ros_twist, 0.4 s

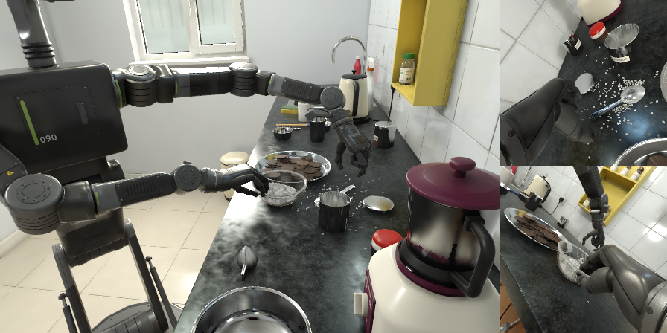R 323 404 960, 11 57 -82, 14 80 58, 0, tips 15 41 124, 21 54 126, 4 57 125, -12 63 121, -28 53 109. L 432 672 976, 0 0 -100, -99 11 0, 40, tips 15 -7 121, 16 -81 115, 6 -43 75, -10 -40 66, -22 -39 60. Camera 980 -40 1410, -76 50 -42, 57 82 -6

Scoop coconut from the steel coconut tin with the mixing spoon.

right_twist: {linear: {x: 0.000, y: 0.000, z: 0.000}, angular: {x: 0.00, y: 0.00, z: 0.00}}
right_gripper: {position: 0.000}
right_thumb: {thumb_x: 0.000, thumb_y: 0.000, thumb_z: 0.000}
right_index: {index_x: 0.000, index_y: 0.000, index_z: 0.000}
right_middle: {middle_x: 0.000, middle_y: 0.000, middle_z: 0.000}
right_ring: {ring_x: 0.000, ring_y: 0.000, ring_z: 0.000}
right_little: {little_x: 0.000, little_y: 0.000, little_z: 0.000}
left_twist: {linear: {x: 0.000, y: -0.001, z: -0.030}, angular: {x: 0.01, y: -0.01, z: 0.02}}
left_gripper: {position: 0.017}
left_thumb: {thumb_x: 0.005, thumb_y: -0.038, thumb_z: -0.019}
left_index: {index_x: 0.002, index_y: 0.022, index_z: -0.001}
left_middle: {middle_x: 0.000, middle_y: 0.000, middle_z: 0.000}
left_ring: {ring_x: 0.000, ring_y: 0.000, ring_z: 0.000}
left_little: {little_x: 0.000, little_y: 0.000, little_z: 0.000}
